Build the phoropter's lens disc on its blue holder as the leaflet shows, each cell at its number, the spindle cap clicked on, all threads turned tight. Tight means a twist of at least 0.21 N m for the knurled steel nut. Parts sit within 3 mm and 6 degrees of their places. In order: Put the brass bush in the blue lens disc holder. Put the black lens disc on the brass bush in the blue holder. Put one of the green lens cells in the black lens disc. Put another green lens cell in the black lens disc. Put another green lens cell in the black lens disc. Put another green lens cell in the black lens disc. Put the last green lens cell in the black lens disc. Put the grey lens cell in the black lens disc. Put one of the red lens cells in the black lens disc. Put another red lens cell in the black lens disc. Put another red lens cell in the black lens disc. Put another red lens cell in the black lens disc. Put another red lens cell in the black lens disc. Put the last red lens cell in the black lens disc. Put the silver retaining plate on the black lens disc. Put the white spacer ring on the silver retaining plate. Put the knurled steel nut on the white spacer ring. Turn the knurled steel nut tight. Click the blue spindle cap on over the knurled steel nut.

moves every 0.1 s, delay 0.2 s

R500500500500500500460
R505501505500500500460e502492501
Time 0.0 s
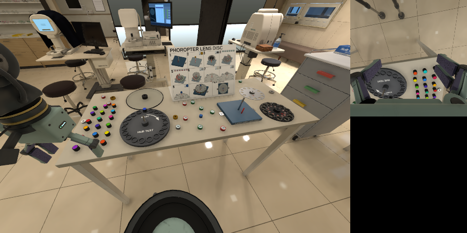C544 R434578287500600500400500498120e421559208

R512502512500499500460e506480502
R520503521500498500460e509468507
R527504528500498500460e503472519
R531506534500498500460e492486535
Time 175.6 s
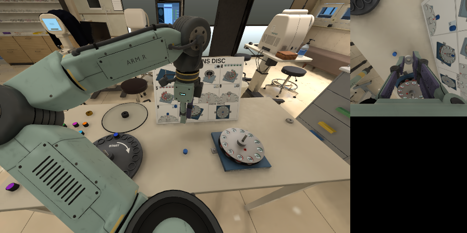C544 R510578325500600500532500595019e432540284

B490476441
B492480452
B495486466
B498493482
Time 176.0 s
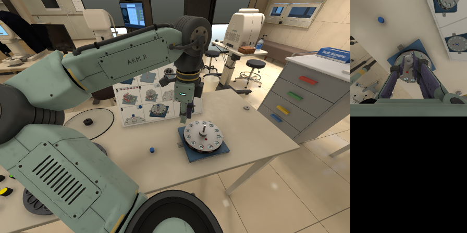C544 R510578325499600500532500595019e432539284

hold
hold
hold
hold
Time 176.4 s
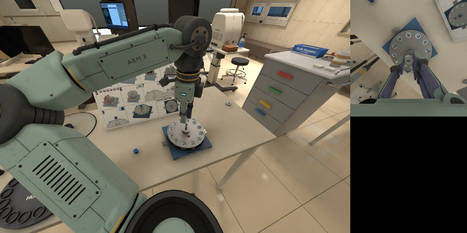C544 R510578325499600500532500595019e432539284

R503501501500495500500e501504506
R505503501500489500500e502507511
R508504502500484500500e504501507
R508505502500482500500e505499506
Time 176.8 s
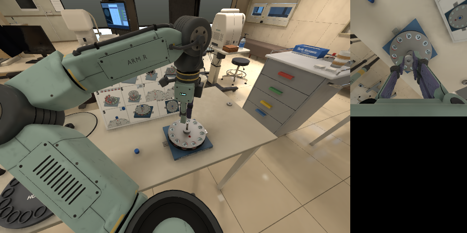C544 R510578325500600500530500595019e432540285

R507504501500484500500e502503507
R504504501500489500500e501505507
R501504500500495500500e500504504
R501505500
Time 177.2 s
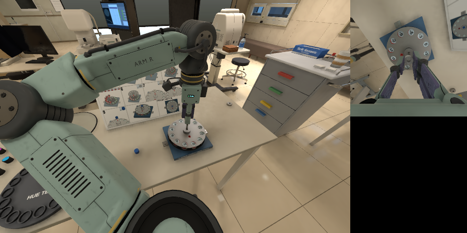C544 R513580326500600500506500600019e434541289

R500504500
R500502500
hold
hold
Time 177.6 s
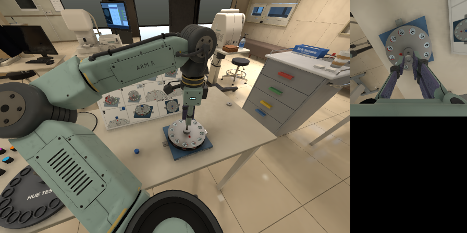C544 R514582326500600500502500600019e434543290

hold
R500501500
R499502501
R499504501
R500504500
R500504500
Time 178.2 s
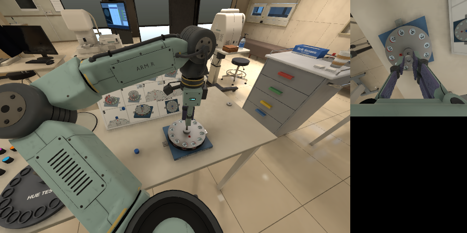C544 R513583326500600500502500600019e434543290

R500504500
hold
hold
hold
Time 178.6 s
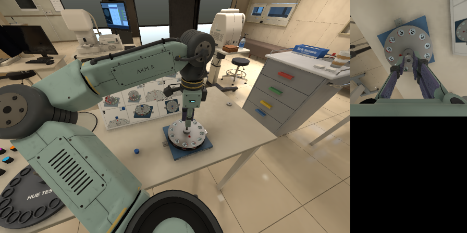C544 R513585326500600500502500600019e433544290

R500504500
R500508500
R500513500
R500516500
R500515500e498503499
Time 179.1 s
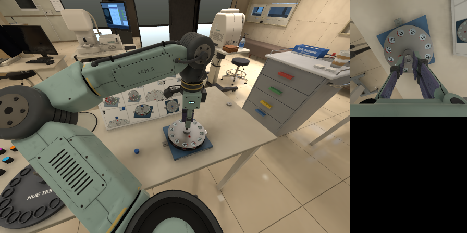C544 R513586326500600500502500600019e433545290

R500511500
R500506500
R500503500
hold
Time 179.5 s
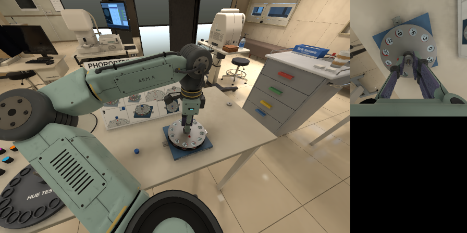C544 R513592326500600500502500600019e432546290

hold
R500501500500500500525
hold
hold
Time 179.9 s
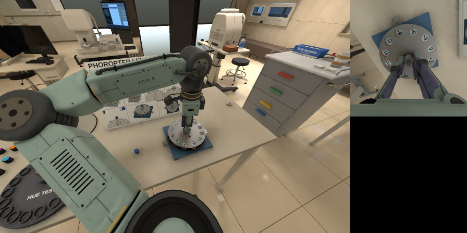C544 R513593326500600500502500600019e432547290

R500500500
hold
hold
hold
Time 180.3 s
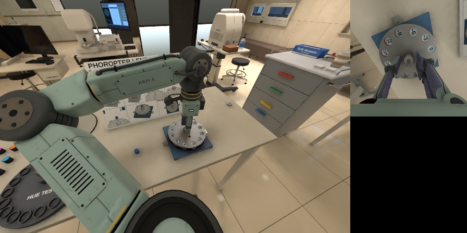C544 R513593326500600500502500600042e432547290

hold
R500489500
R501477501500499500500
R507470506500496500500
R515470513500494500500
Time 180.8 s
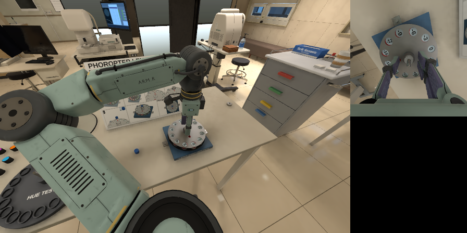C544 R513591326500600500502500600044e432546290

R526480523500491500500e527490526
R535493531500487500500e534497536
R540501535500485500500e538505541
R541504536500484500500e540503537
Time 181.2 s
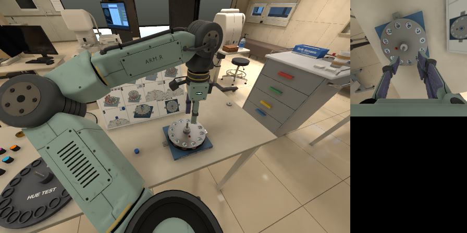C544 R520580332500600500493500600044e440541296

R541506535501484500500e540500530
R541507535501483500500e541508531
R541509536501483500500e542511529
R541512536501483500500e544507524
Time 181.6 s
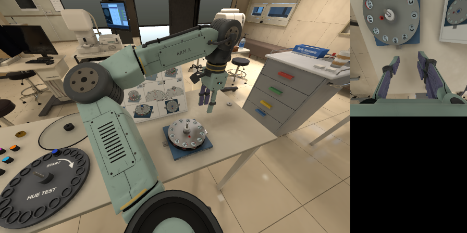C544 R537581346500600499471501596044e457541311

R541512535501483500500e544503518
R540512534501484499500e544504516
R539514535502484499500
R539516536502483500500
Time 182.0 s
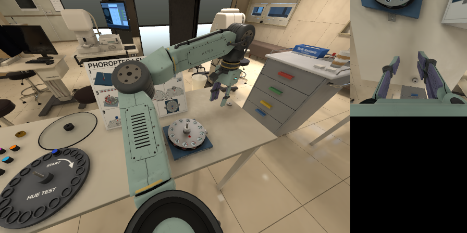C544 R554585361499600499448501585044e476544322

R539518535501483500500
R539520533501484500500
R533521529502486500500
R526520523502488500500e537511500
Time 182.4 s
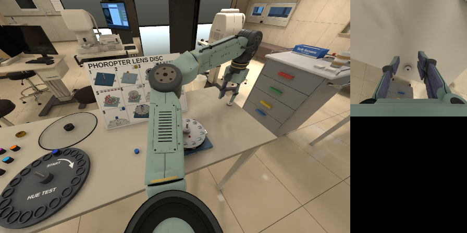C544 R571591376500600499429501570044e497549328

R516517515502490500500
R509514508501494499500
R503511504501497499500
R501507502
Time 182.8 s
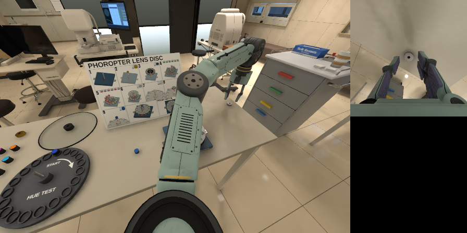C544 R582598385499600499417500556044e514554329

R500504501
hold
hold
R500501500
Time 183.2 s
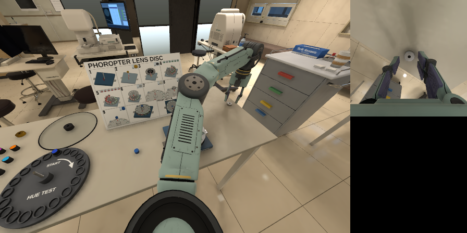C544 R583601386500600500416500554044e515556329

hold
hold
hold
R499505500
R499511500
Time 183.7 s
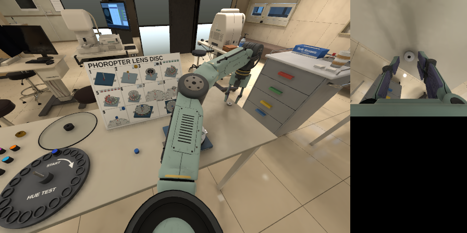C544 R583602386500600500416500554044e514556329

R499514500
R500511500
R499507500
R499504500
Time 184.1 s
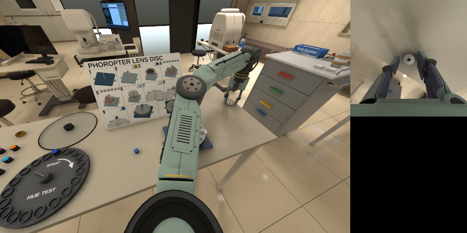C544 R583606386500600500416500554044e513558330

R500502500
hold
hold
hold
R500500500500500500477
